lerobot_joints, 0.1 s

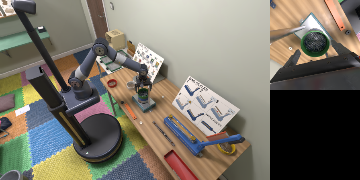R joints 33 49 73 0 58 83, 495 -288 165, -1 0 -100, -90 44 1, 110. Torso joints 535. Base. Camera 18 -979 1051, 34 60 -72, 83 -55 -6
{"j1.pos": 33.4, "j2.pos": 48.6, "j3.pos": 73.5, "j4.pos": -0.3, "j5.pos": 58.2, "j6.pos": 82.5, "grip.pos": 100, "t1.pos": 534.6, "forward.pos": 0.0, "left.pos": 0.0, "turn_left.pos": 0.0}

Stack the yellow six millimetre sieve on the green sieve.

{"j1.pos": 32.7, "j2.pos": 46.5, "j3.pos": 68.7, "j4.pos": -0.3, "j5.pos": 65.1, "j6.pos": 86.2, "grip.pos": 100, "t1.pos": 534.5, "forward.pos": 0.2, "left.pos": -0.2, "turn_left.pos": 0.0}
